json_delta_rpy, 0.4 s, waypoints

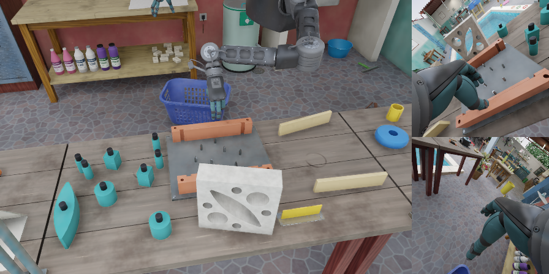R 386 -514 1062, 0 0 -100, 100 0 0, 96, tips 15 -12 123, 21 106 124, 4 106 125, -13 107 122. L 561 405 993, -1 1 -100, -30 -95 -1, 44, tips 15 -17 124, 23 -76 125, 6 -76 125, -10 -40 66. Base. Camera 1035 1256 1721, -34 -67 -66, -88 47 -2

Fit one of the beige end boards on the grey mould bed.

{"right": {"position": {"x": 3.3, "y": 0.1, "z": 1.2}, "rotation": {"roll": 0.0, "pitch": -0.1, "yaw": 0.0}, "thumb": {"thumb_x": 0.0, "thumb_y": 0.1, "thumb_z": 0.0}}, "left": {"position": {"x": 3.4, "y": -0.1, "z": 1.5}, "rotation": {"roll": 0.0, "pitch": -0.1, "yaw": 0.0}, "grip": 0.45, "thumb": {"thumb_x": 0.0, "thumb_y": 0.5, "thumb_z": 0.0}, "index": {"index_x": 0.0, "index_y": -0.1, "index_z": 0.0}, "middle": {"middle_x": 0.0, "middle_y": 0.2, "middle_z": 0.0}, "ring": {"ring_x": 0.0, "ring_y": -0.1, "ring_z": -0.6}}, "base": {"forward": 74.0, "left": -25.8, "turn_left": 10.0}}
